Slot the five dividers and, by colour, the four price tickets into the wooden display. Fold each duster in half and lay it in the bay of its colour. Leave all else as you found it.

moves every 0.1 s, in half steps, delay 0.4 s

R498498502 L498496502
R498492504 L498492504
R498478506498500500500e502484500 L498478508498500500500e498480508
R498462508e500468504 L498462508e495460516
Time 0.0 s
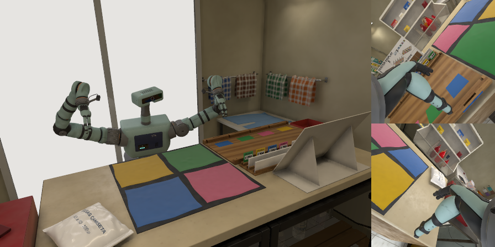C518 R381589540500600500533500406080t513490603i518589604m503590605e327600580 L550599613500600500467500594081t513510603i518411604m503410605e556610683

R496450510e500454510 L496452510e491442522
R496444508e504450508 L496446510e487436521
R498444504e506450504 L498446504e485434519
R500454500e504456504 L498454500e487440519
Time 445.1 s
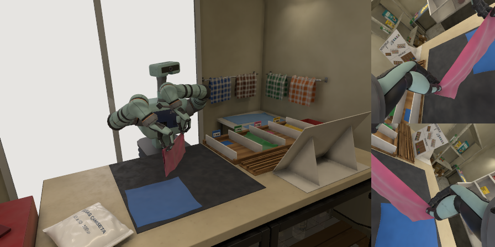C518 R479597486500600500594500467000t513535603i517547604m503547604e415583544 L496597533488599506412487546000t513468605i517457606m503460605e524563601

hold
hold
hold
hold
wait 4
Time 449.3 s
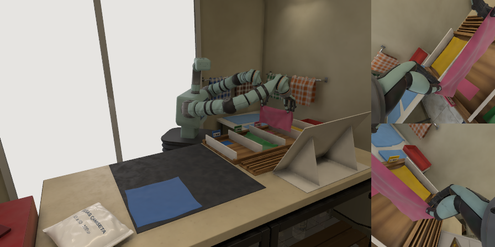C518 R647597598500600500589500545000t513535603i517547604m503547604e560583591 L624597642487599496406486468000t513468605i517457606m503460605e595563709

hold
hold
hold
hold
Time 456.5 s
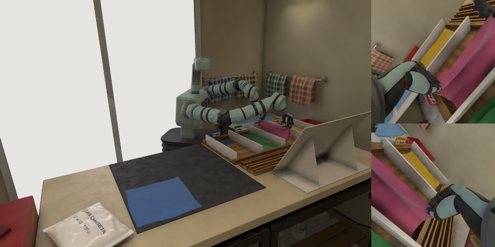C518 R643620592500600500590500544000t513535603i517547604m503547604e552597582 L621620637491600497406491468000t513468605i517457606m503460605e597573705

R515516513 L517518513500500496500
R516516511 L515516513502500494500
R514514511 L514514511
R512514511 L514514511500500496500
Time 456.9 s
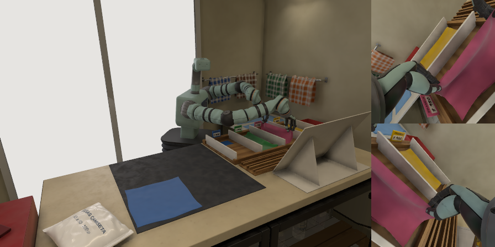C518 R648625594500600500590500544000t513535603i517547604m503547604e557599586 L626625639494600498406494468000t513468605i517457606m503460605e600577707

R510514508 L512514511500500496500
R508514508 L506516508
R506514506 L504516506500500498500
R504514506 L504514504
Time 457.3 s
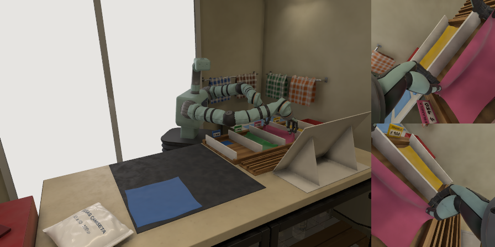C518 R652629596500600500590500544000t513535603i517547604m503547604e560600589 L630629641497600499405497468000t513468605i517457606m503460605e601580709

R504512506 L504512506500500498500
R504508506 L504510506
R506504508 L508506508
R508502510 L508502508
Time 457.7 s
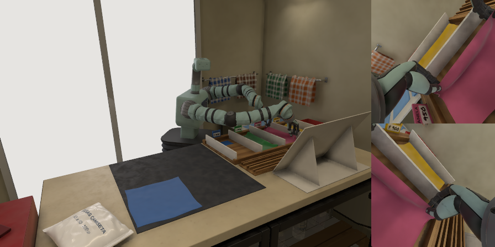C518 R654633597500600500590500544000t513535603i517547604m503547604e562602591 L632633642499600500405499468000t513468605i517457606m503460605e603583710

L504500508
hold
L498496502
L498496502
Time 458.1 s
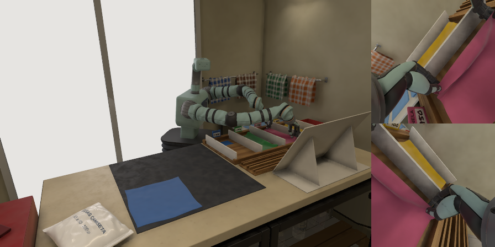C518 R656636598500600500590500544000t513535603i517547604m503547604e564603593 L634636643500600500405500468000t513468605i517457606m503460605e603584710

hold
hold
R500496504 L500496506
R500496506
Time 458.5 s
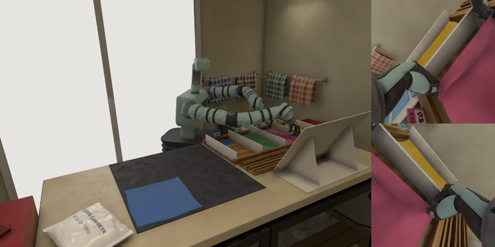C518 R656636599500600500590500544000t513535603i517547604m503547604e564603594 L635636643500600500405500468000t513468605i517457606m503460605e604585710

L500496504
hold
hold
R500496504502500494500 L500498504502500494500
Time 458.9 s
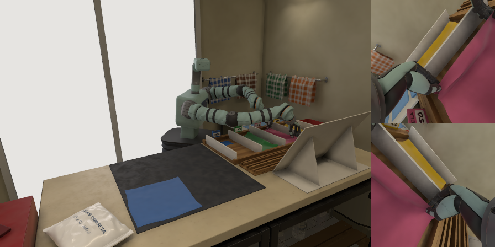C518 R657636599500600500590500544000t513535603i517547604m503547604e565603595 L635636643500600500405500468000t513468605i517457606m503460605e604585711

R502496504505500488500 L502498506505500488500
R500498504507500486500 L502498506505500484500
R500500504507500486500 L500498504505500484500
R500498504507500486500 L500500504505500486500
R498498504504500490500 L500500504502500490500
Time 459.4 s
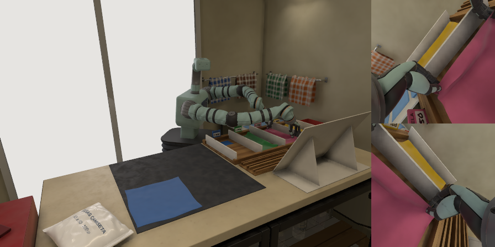C518 R657636599502600501590498544000t513535603i517547604m503547604e564603594 L635636644502600500405502468000t513468605i517457606m503460605e604585710

hold
L498496504500498498500
hold
hold
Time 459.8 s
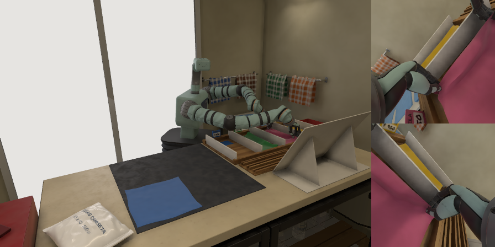C518 R658636599512599506589486543000t513535603i517547604m503547604e561607590 L636636644513599504406513468000t513468605i517457606m503460605e602584709

hold
hold
Rt501512495i500492497m501497499 Lt501480492i500512495m501503498
R496498504t500503498i500498499m500501500 Lt500491496i500503498m501496499
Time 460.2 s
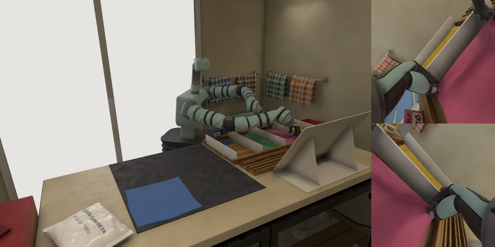C518 R658636599514599507589485543000t513535603i517547604m503547604e560608590 L636636644515599505407516468000t513468605i517457606m503460605e602584708

R494496502t500493501i501505501m500506501 L496496504t499504499i500492500m500488501
Rt499489501i500508501m500507501 Lt498509500i499486501m500487501
R496494504t499489502m500506501 L496494502t499510500i499489499m500487501
R498492504t500494501i500504501m500504501 Li499494499m500494500
R498488504m500503500 L498488504500500502500t500502500i499499499
R498482504498500504500 L500482504498500504500
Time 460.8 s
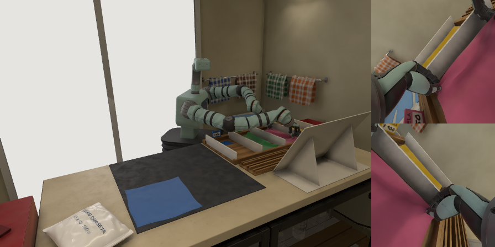C518 R657637599514599507589485543002t513534603i517547604m503549604e560608589 L636636644515599505407516468000t514467604i519455606m503456604e602584708

R498472504498500506500m501500500 L498474504498500506500
R496464504496500508500m500499500 L496464504498500508500
R492454502493500512500 L494454502495500512500m500501500
R490446500493500516500 L492446500493502516500
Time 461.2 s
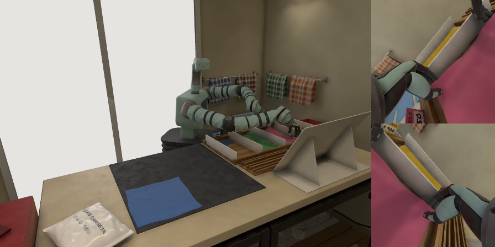C518 R657635599514599507589485543018t513524604i518555605m503555605e560608589 L636635644514599505407515468019t513476604i517445605m503445605e602583708

R488442499491500518500 L488442497493500520500
R486444499491500518500 L488444497493500520500
R488464499493500512500 L490466500495500512500
R494484502
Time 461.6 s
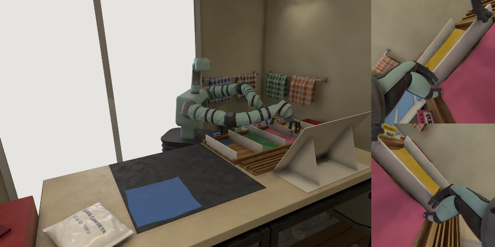C518 R657628599507600504590492543018t513524604i518555606m503555605e562602592 L635628644508600503406508467019t513476605i517445605m503445605e602580710

L498496502
hold
R496498504
hold
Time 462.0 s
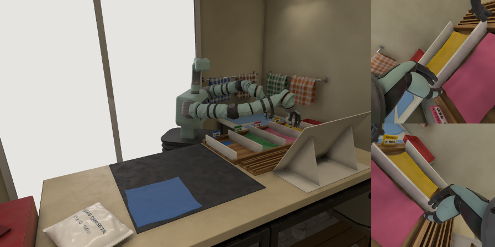C518 R654618598496600498590505544018t513524604i518555606m503554605e567592597 L633618643495600498406495468018t513476605i517445605m503446605e601575710

R494492504t500495500i500505500m500506500 L496492504t500506500i500495500m500494500
R490484500t500489500i500511500m500511500 L494484502500502500500t500511500i500490500m500489500
R484476495500504498500 L492476498500504502500
R478470489500506496500 L488472493500506502500i500494500
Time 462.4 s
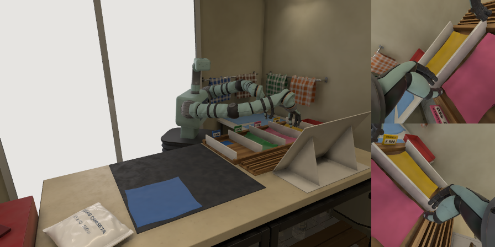C518 R654618597495600498590505544018t513524604i518555606m503554605e567592598 L633618642495600498406495468018t513476605i517445605m503446605e601575710

R475470485502508496500e479488473 L488470489498508502500
R475472481502510496500 L491470488498508504500
R477474483502508496500 L495476488500508504500
R481482487502508496500 L496484490500508502500
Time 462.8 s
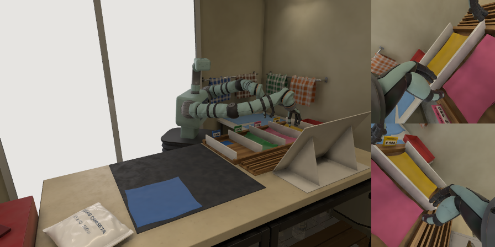C518 R653616597496600498590505542035t513516604i518563606m503563605e565591596 L632616642495600498405494469035t513484605i517437605m503437605e600574710

R486490491 L498490496498506500500
R494494498
hold
R498496504
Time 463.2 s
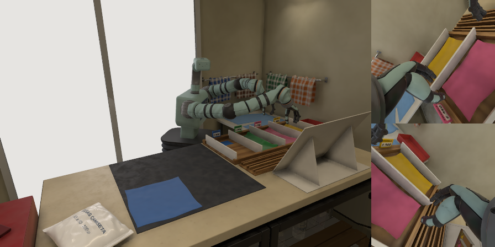C518 R648610592499600499593501537040t513513604i518566606m503565605e559589589 L630610638492600498404492475039t513487605i517435605m503435605e598572707

L498496504
hold
hold
L496496502
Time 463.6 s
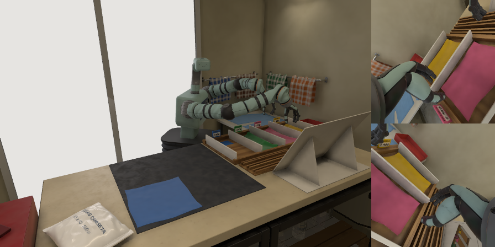C518 R647609591500600500594500535040t513513604i518566606m503565605e558589587 L630609637492600498403491477040t513487605i517435605m503435605e597572707

hold
hold
hold
B499499497
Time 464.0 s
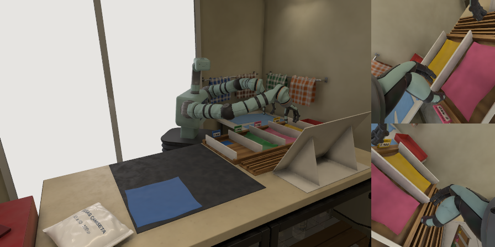C518 R647609590500600500594500535040t513513604i518566606m503565605e558589587 L630609637492600498403491477040t513487605i517435605m503435605e597572707

B497494488
B494487476
B491481463
B488476452
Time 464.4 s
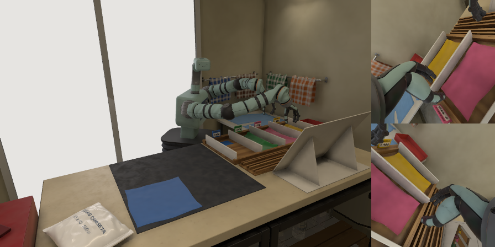C518 R647609590500600500594500534040t513513604i518566606m503565605e558589587 L630609637492600498403491477040t513487605i517435605m503435605e597572707

B485471443
B482468435
B481465430
B480464427
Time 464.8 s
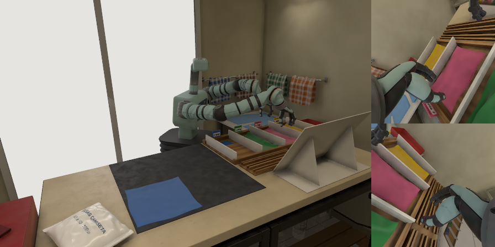C518 R632609574499600499597501526040t513513604i518566606m503565605e545589579 L620609622491600498401491486040t513487605i517435605m503435605e593572696

B480464426
B480464427
B481466431
B484469438
